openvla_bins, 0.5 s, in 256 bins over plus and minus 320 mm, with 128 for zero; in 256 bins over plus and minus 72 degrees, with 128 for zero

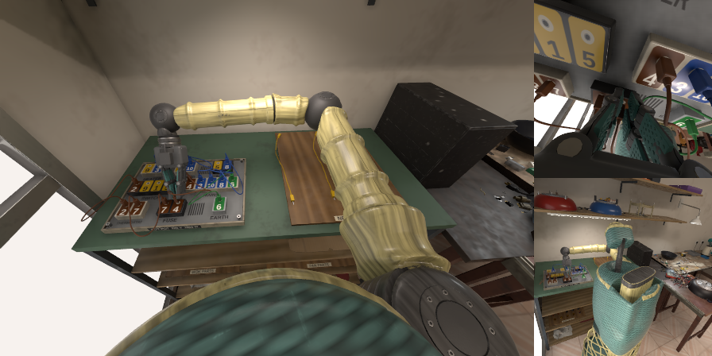R -294 45 584, 5 98 19, 100 -5 5, 11. Base. Head -22 46. Camera 521, 0 -69 -72

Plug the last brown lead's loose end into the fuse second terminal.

128 132 132 129 128 128 0 128 128 128 128 128
